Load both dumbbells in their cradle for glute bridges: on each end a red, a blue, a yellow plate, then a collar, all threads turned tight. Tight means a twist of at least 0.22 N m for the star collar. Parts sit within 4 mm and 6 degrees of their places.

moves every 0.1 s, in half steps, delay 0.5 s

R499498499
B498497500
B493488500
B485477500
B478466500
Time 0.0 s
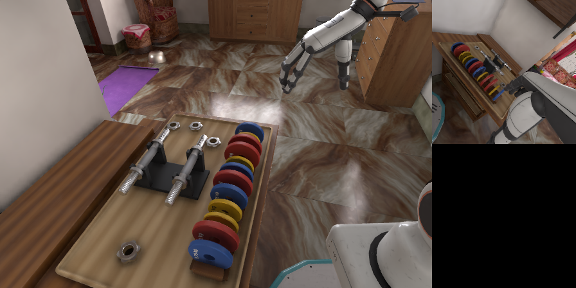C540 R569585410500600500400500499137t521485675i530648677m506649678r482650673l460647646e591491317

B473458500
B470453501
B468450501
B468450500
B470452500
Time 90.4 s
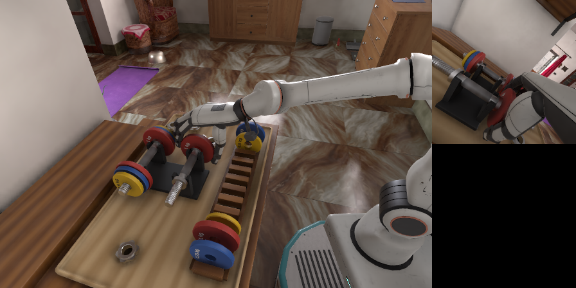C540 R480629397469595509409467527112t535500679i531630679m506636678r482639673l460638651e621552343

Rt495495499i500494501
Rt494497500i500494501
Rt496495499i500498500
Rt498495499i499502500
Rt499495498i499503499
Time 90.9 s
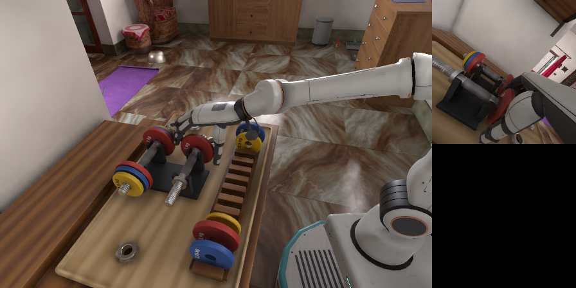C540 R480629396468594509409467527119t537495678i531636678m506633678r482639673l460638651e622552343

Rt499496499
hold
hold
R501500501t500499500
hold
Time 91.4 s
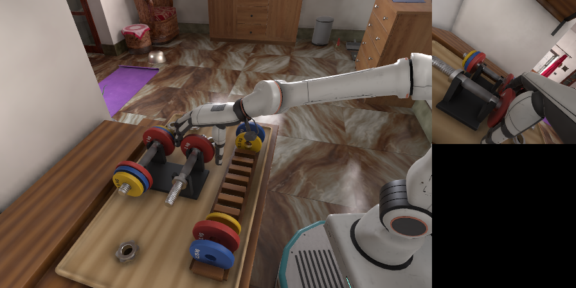C540 R480630396469595509409467527125t532487676i530634678m506633678r482639673l460638651e621552343

hold
hold
R508484506
R518464513
R529440519
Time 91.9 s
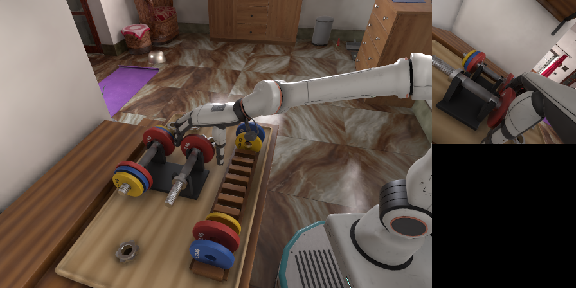C540 R480630397469595509409467527127t531485676i530634678m506633678r482639673l460638651e621552343

R536426518500500497500
R536428494499500496500
R528444463499500493500
R518468428498500489500
R511484406496500487500
R505492394496500487500
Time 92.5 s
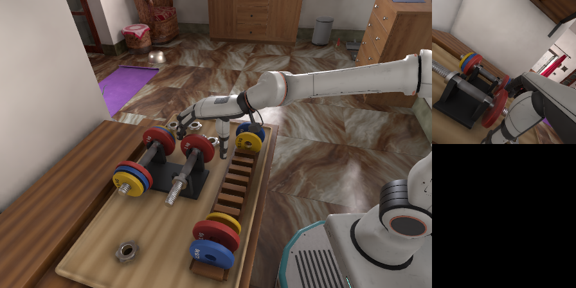C540 R486618400469595509409468527128t531485676i530634678m506633678r482639673l460638651e626552340

R505494391496500487500
R504496393495500486500
R504496390495500486500
R504496390495498486500
R504496393493498487500
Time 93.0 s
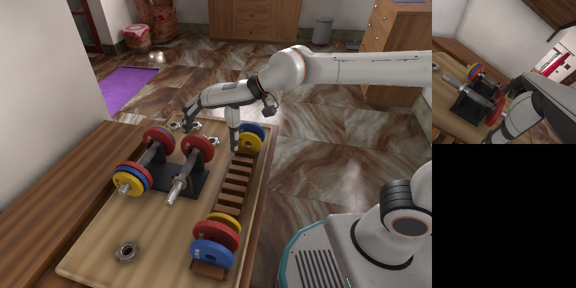C540 R491610380477597507407476528128t531485676i530634678m506633678r482639673l460638651e636553338

R502498394493498487500
R503500391493498487500
R504504398493498487500
R503512407495498488500
R504524436496498493500
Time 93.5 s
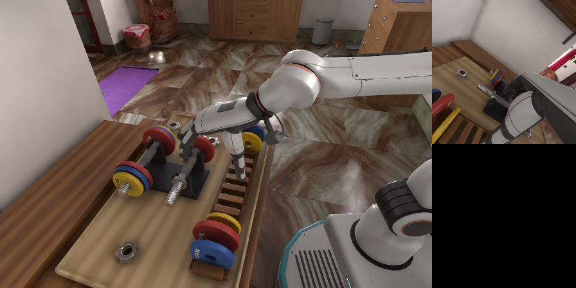C540 R492609351489599504405488529128t531485676i530634678m506633678r482639673l460638651e636553344

R501532469496500496500
R500524492497500497500
hold
hold
R501498501
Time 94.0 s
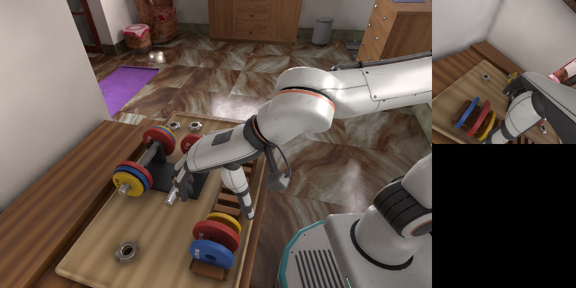C540 R493610326498600501404498529128t531485676i530634678m506633678r482639673l460638651e628552346

R500502500
R500520500
R499542501
R499562501
R499570501
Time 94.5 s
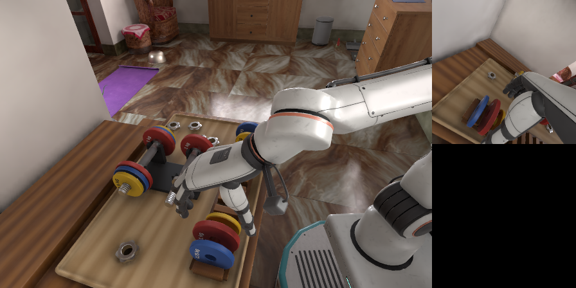C540 R494614324500600500404500529128t531485676i530634678m506633678r482639673l460638651e627552346

R499564501
R501550501
R501530501
hold
hold
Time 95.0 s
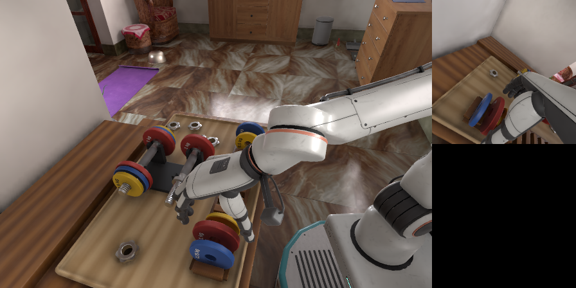C540 R493625324500600500404500529128t531485676i530634678m506633678r482639673l460638651e626552345

hold
hold
hold
hold
hold
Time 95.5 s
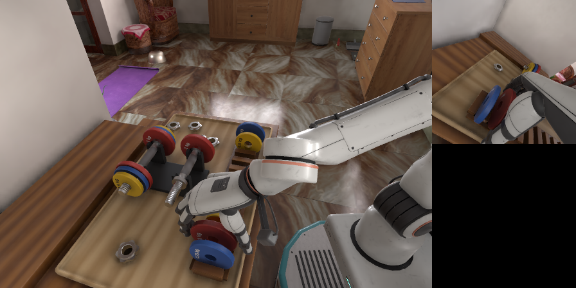C540 R493634324500600500404500529128t531485676i530634678m506633678r482639673l460638651e625552345

hold
Rt502506500i500491501
Rt500515502i501486501
Rt499524503i501486501
Rt499526502i500486500
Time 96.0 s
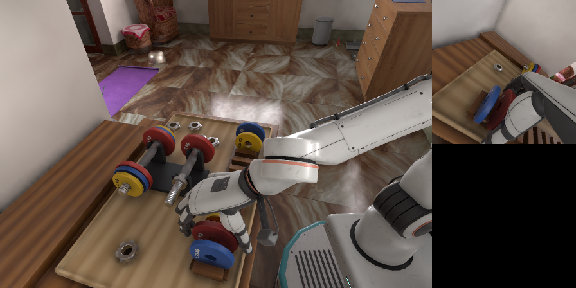C540 R493634324500600500404500529128t531485676i530634678m506633678r482639673l460638651e625552345

Rt500532501i499486500
Rt499534500
Rt498534500
Rt497534499i500483500
Rt499533499
Rt503532499
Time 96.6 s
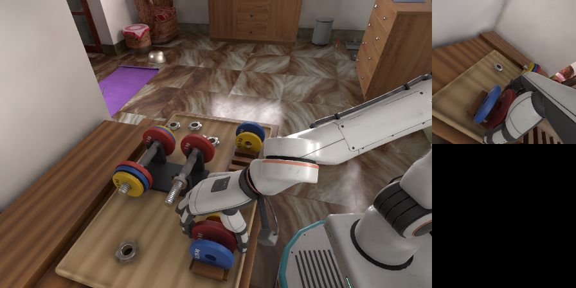C540 R493634324500600500404500529107t531501678i531625679m506633678r482639673l460638651e625552345

hold
hold
R497488503
R497474503
R497450503
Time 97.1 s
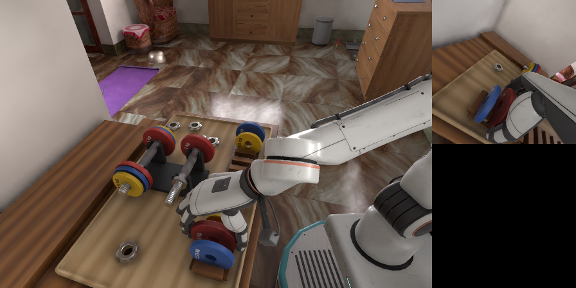C540 R494634324500600500404500529104t529506678i531628678m506633678r482639673l460638651e626552345

R497428503
R488420505500500506500
R477434510502500511500
R455464520505500520500
R437494529508500526500
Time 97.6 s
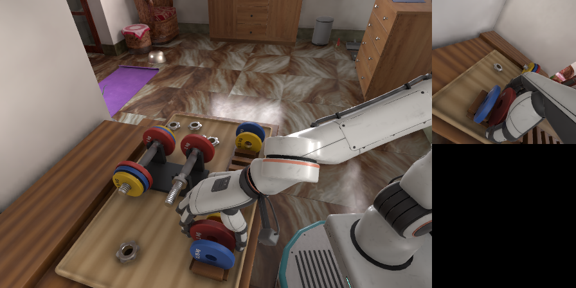C540 R493630324501600500404500529102t531509678i531631678m506633678r482639673l460638651e626552345

R422510534510500532500
R419514537509502536500
R425518534509500536500
R439522532507500529500
R464526526505500520500
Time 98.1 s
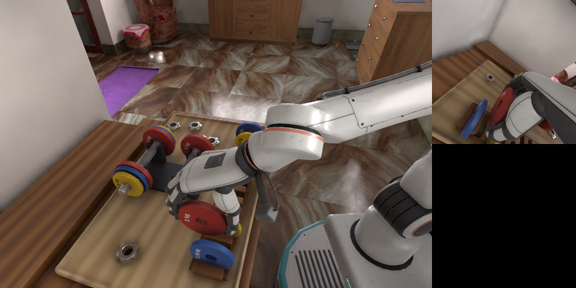C540 R483619328488599505405487529102t531509678i531631678m506633678r482639673l460638651e624552345

R487526521502500511500
R500514511
hold
hold
R503492500499500501500
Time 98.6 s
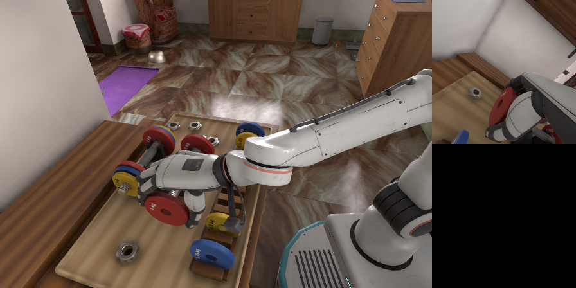C540 R463626337464593512411462527102t531509678i531631678m506633678r482639673l460638651e616552343

hold
hold
hold
hold
R504492502
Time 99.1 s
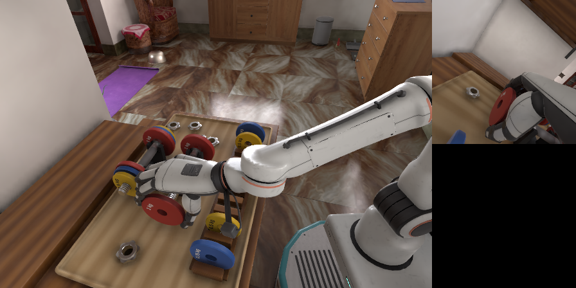C540 R463629339462592512412460526102t531508678i531631678m506633678r482639673l460638651e616552343

R503492503
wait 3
R505494506
R508498512
R511496515
R508494514
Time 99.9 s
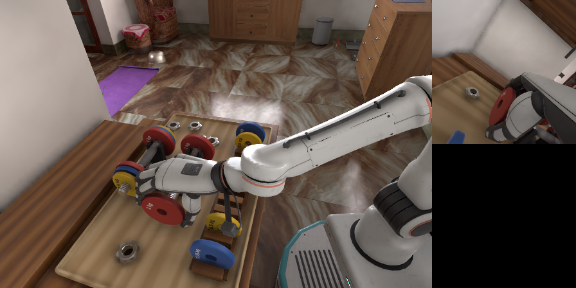C540 R463629339462592512412460527102t531508678i531631678m506633678r482639673l460638651e616552343

R507492513
R507494513
R505494517
R504494519
R508494526
R513494534
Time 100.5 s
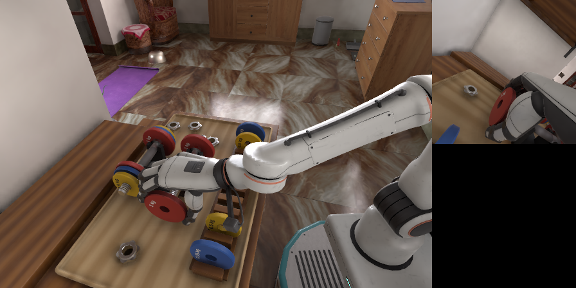C540 R464629342461591512412460526103t531508678i532631678m506633678r482639673l460638651e617552343

R517494544
R517492550
R517492550
R516494540
R509494524
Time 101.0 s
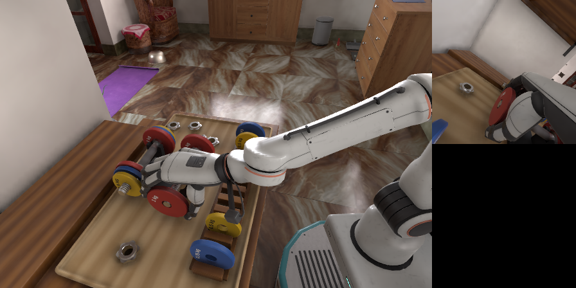C540 R465630349461591512412460526103t531508678i532631678m506633678r482639673l460638651e619552344

hold
hold
hold
Rt503495501i500505500m500509500r500504500l500507496
Rt506502502
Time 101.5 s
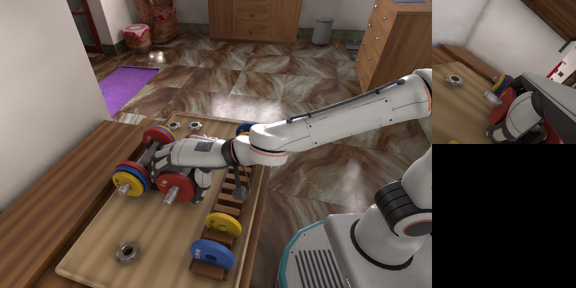C540 R469629359461591511412460526103t533508678i532631678m506633678r482639673l460638651e623552343

Rt507504502i500506500r500503500
R501506501t505504502l499506497
R500508500t500500501i500500499
Rt496497500i500498500l499506497
Rt498498499i500498500
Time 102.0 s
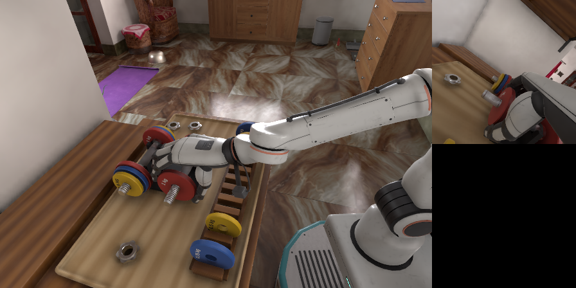C540 R469629359461591512413459527109t536504679i532632678m506638678r482641673l461640650e623552343

Rt503498499
Rt507498497
Rt503501499
Rt494497500i499500500
Rt490495500
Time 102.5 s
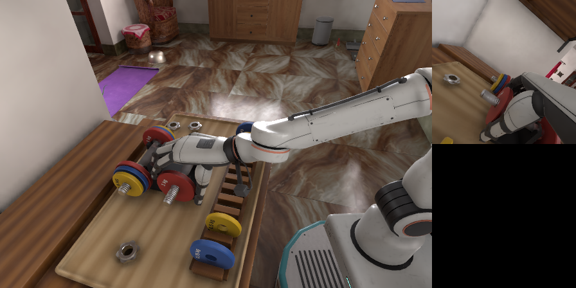C540 R469629360461591512413459526120t539498679i532635678m506642678r482643673l460646646e623552343

Rt491494500i498500500
Rt495496499
hold
R500500500
hold
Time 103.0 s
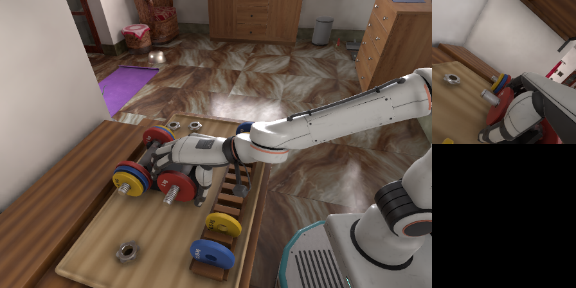C540 R469629360461591512413460527123t537494678i531635678m506642678r482643673l460647646e623552343

hold
hold
R506488492
R511472482
R514450471
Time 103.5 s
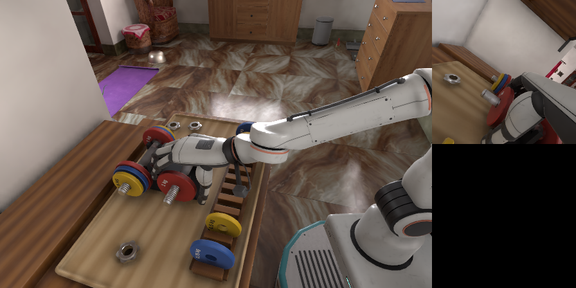C540 R469630360461592512412460527127t532490677i530635678m506642678r482643673l460647646e622552343

R517438460
R523434448500500497500
R526434440499500493500
R532452429495498486500
R537476422492498477500
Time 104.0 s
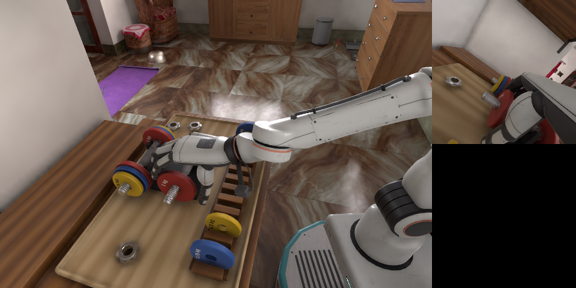C540 R470624356461591512413459527127t532490677i530635678m506642678r482643673l460647646e626552344

R540498417491498473500
R538512418490498468500
R538522421488500467500
R535522426490500468500
R530518442492498474500
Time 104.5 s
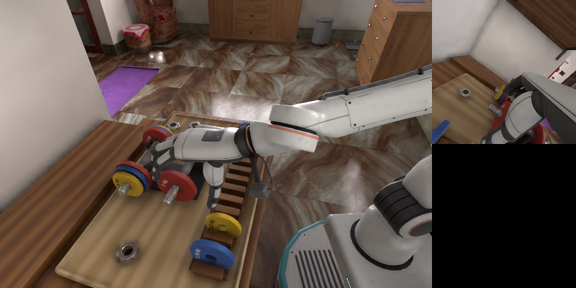C540 R480610336472596509409471528127t532490677i530635678m506642678r482643673l460647646e631552346

R520512460494498481500
R511506479
hold
R501498501499500499500
hold
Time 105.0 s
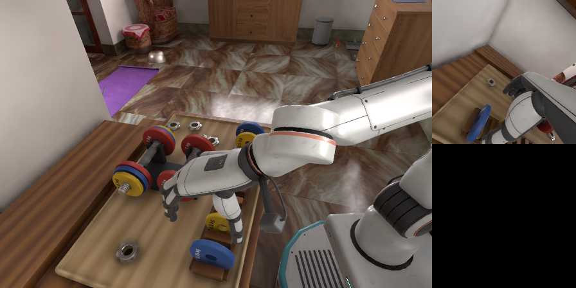C540 R490615317497600501404497529127t532490677i530635678m506642678r482643673l460647646e624552345

hold
hold
hold
R500500503
hold
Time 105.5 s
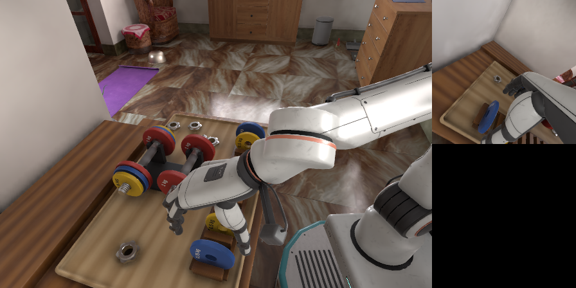C540 R491616315500600500404500529127t532490677i530635678m506642678r482643673l460647646e622552345

R500498503
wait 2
R501500501
R501510501
R501530499
R503552497
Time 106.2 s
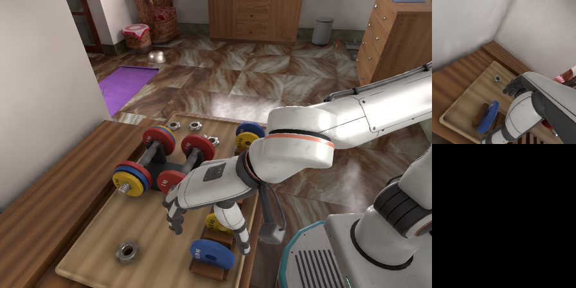C540 R491615315500600500404500529127t532490677i530635678m506642678r482643673l460647646e622552345

R503568497
R501568499
R501560501
R501540501
R501516501
hold
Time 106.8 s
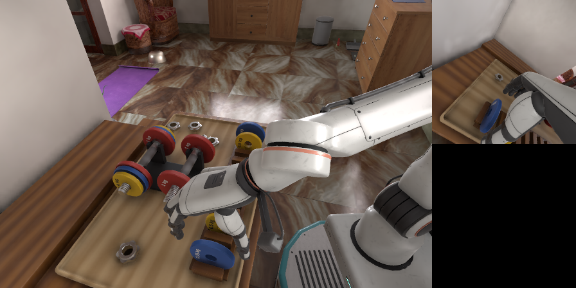C540 R491624314500600500404500529127t532490677i530635678m506642678r482643673l460647646e622552344

hold
hold
hold
hold
hold
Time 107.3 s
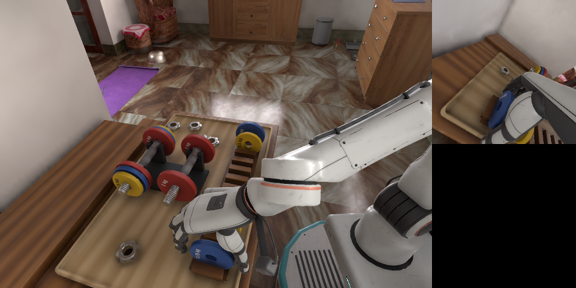C540 R491635314500600500404500529127t532490677i530635678m506642678r482643673l460647646e621552344

R500498500t500512500i500486501
Rt499522502i501485501
Rt499522502i501485501
Rt500521500i501486500
Rt500523499i500486500
Rt499525499
Rt499529498
Rt500529498
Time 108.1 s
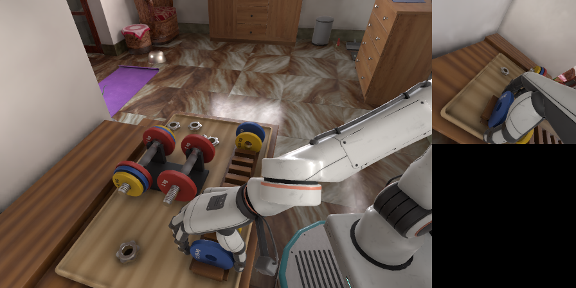C540 R491635314500600500404500529104t532507678i531622679m506642678r482643673l460647646e621552344

Rt503527498i499483499
Rt506524498i499481499
hold
hold
R501484501
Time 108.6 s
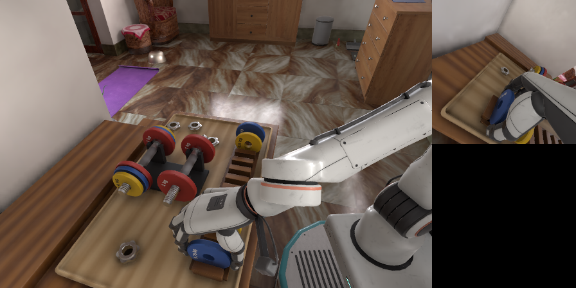C540 R491635314500600500404500529099t530514678i532626679m506642678r482643673l460647646e621552344

R501470501
R500448500
R498434504500500503500
R488442514501500507500
R472462526502500511500
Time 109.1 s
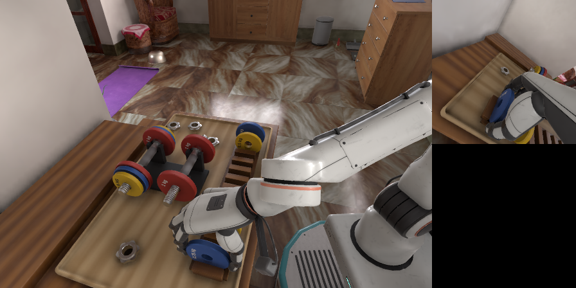C540 R491635314501600500404501529098t535514678i531626678m506642678r482643673l460647646e621552344

R452486542505500520500
R437496556507500529500
R430500565509500533500
R427498565510500534500
R431502564509502533500
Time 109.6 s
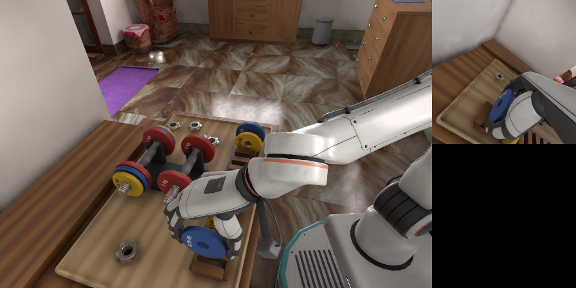C540 R486623318494600502404494529099t535514678i531626678m506642678r482643673l460647646e622552344

R443508556507502529500
R467518541505500520500
R490524528
R501514516
R503500506
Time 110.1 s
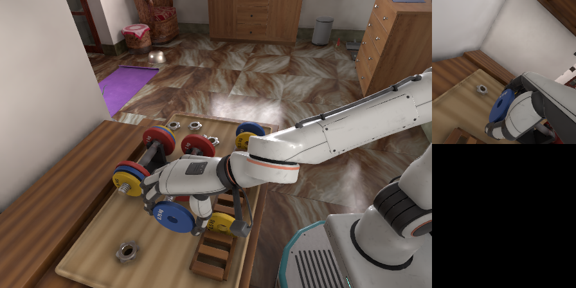C540 R466624336467594510410466527099t535514678i531625678m506642678r482643673l460647646e618552343

hold
hold
hold
hold
R504498504
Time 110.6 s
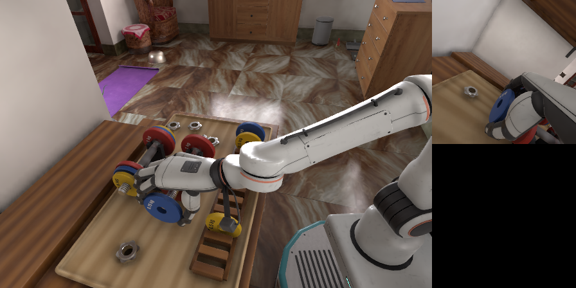C540 R462629341462592512412460526099t535514678i531625678m506642678r482643673l460647646e616552343

R508502509
R509500516
R510496523
R510494529
R512494533
R515494543t500524498r496501500
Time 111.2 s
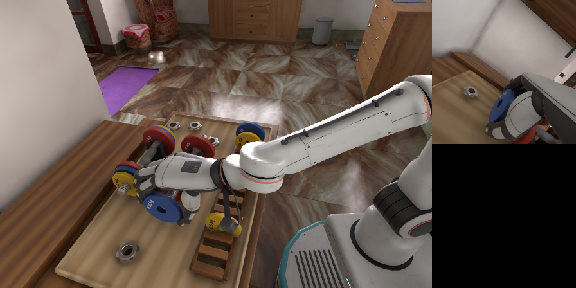C540 R462629341462592512412460526099t535514678i531625678m506642678r482643673l460647646e616552343

R518496552499504501500t499524498r493503500
R518496557t498524498r492504499
R518494560r493506499
R515494551t497523498r493507498
Rt498523498r493509498
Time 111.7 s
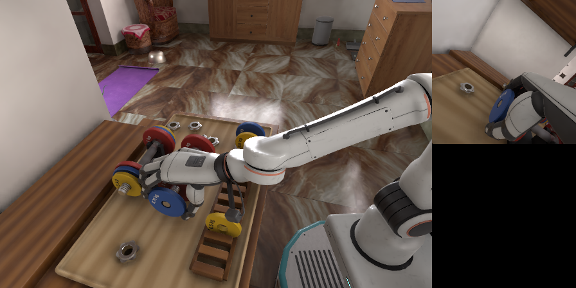C540 R465630347461592511412460524099t535514678i531625678m506642678r488641673l460647646e619552344

hold
hold
hold
hold
hold
